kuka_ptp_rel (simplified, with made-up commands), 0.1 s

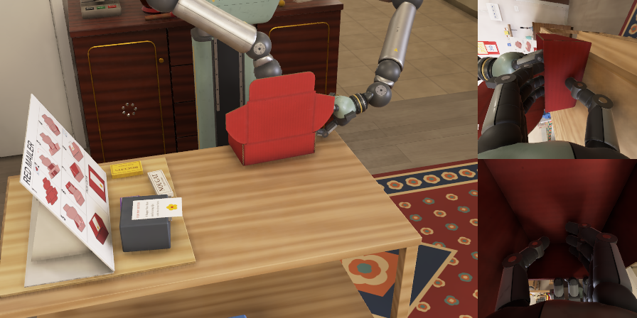R joints 99 10 -123 94 -38 9 -8, 501 62 28, 0 33 -94, -100 -5 -2, 26, tips 0 -22 145, 23 21 146, 0 22 147, -23 27 148. L joints 63 60 -103 96 -5 42 48, 477 117 53, 5 -96 -26, 0 26 -96, 32, tips 0 22 145, 23 -28 148, 0 -27 147, -23 -27 148. Torso joints 690. Base. Camera 2058 -474 934, -84 20 -51, 24 97 -2

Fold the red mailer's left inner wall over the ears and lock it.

R: PTP_REL {A1 0.55, A2 0.64, A3 0.24, A4 0.65, A5 -0.33, A6 0.21, A7 -0.01}
R: GRIP(28.7)
R: SET_thumb({thumb_x 0.0, thumb_y -2.1, thumb_z -0.4})
R: SET_index({index_x 0.0, index_y -1.5, index_z 0.3})
L: PTP_REL {A1 0.05, A2 0.06, A3 0.00, A4 0.11, A5 -0.02, A6 -0.05, A7 0.02}
L: GRIP(17.9)
L: SET_index({index_x 0.0, index_y 1.9, index_z -1.0})
L: SET_middle({middle_x 0.0, middle_y 1.0, middle_z -1.0})
